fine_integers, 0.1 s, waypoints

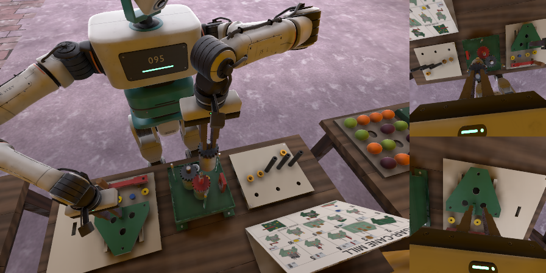R 437 -283 73, 0 0 -100, -10 -100 0, 28. L 423 72 325, 1 0 -100, -10 -99 0, 15. Base. Camera 688 -46 760, -54 22 -81, 35 94 2
43653,-28309,7257,-31354,1530,25,2817,42321,7176,32546,-31352,1592,-133,1545,0,0,0

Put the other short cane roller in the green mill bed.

43555,-28262,7385,-31363,1534,89,2817,42222,7232,31837,-31364,1599,-115,45,-26,0,4
